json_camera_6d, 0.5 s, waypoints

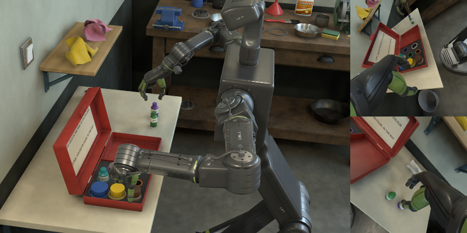R -91 -81 1993, -5 84 54, -100 0 -10, 43, tips 15 18 124, 24 76 125, 6 76 125, -10 40 67, -21 39 60. L -137 218 1448, -6 85 53, 18 53 -83, 63, tips 15 -8 125, 24 -85 126, 7 -86 126, -10 -40 66, -22 -39 60. Base. Camera 1965, 5 -85 -53
{"right": {"position": [-0.091, -0.081, 1.993], "rotation": [0.080, 0.542, -0.837, -0.995, -0.001, -0.097], "gripper": 0.043, "thumb": [0.015, 0.018, 0.124], "index": [0.024, 0.076, 0.125], "middle": [0.006, 0.076, 0.125], "ring": [-0.010, 0.040, 0.067], "little": [-0.021, 0.039, 0.060]}, "left": {"position": [-0.137, 0.218, 1.448], "rotation": [0.981, -0.045, 0.186, 0.182, 0.532, -0.827], "gripper": 0.063, "thumb": [0.015, -0.008, 0.125], "index": [0.024, -0.085, 0.126], "middle": [0.007, -0.086, 0.126], "ring": [-0.010, -0.040, 0.066], "little": [-0.022, -0.039, 0.060]}, "base": [0.000, 0.000, 0.000]}

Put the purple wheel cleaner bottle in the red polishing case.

{"right": {"position": [-0.086, -0.089, 2.050], "rotation": [-0.003, 0.539, -0.842, -0.999, -0.043, -0.024], "gripper": 0.043, "thumb": [0.015, 0.018, 0.124], "index": [0.024, 0.077, 0.125], "middle": [0.006, 0.076, 0.125], "ring": [-0.010, 0.040, 0.067], "little": [-0.021, 0.039, 0.060]}, "left": {"position": [-0.137, 0.217, 1.448], "rotation": [0.981, -0.044, 0.187, 0.182, 0.531, -0.828], "gripper": 0.063, "thumb": [0.015, -0.007, 0.125], "index": [0.024, -0.085, 0.126], "middle": [0.007, -0.086, 0.126], "ring": [-0.010, -0.040, 0.066], "little": [-0.021, -0.039, 0.060]}, "base": [0.000, 0.000, 0.000]}
